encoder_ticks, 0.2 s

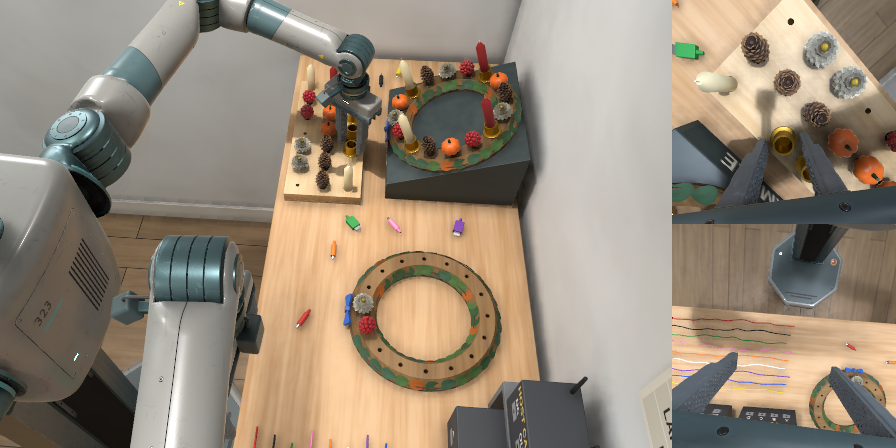R joints 114 30 -73 120 -57 103 -83, 413 -101 378, 0 0 -100, 0 100 0, 128. L joints 103 85 -113 100 -91 80 -106, 472 611 61, -1 0 -100, -85 52 0, 46. Torso joints 746. Base. Camera 578 -341 1091, -9 57 -82, 99 14 -1
3342,2392,1215,3415,1399,3218,1101,128,3219,3009,758,3182,1017,2953,839,46,746,0,0,2048

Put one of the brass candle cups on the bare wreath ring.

3342,2392,1215,3415,1399,3218,1101,128,3205,3007,753,3180,1012,2933,839,46,746,0,0,2048
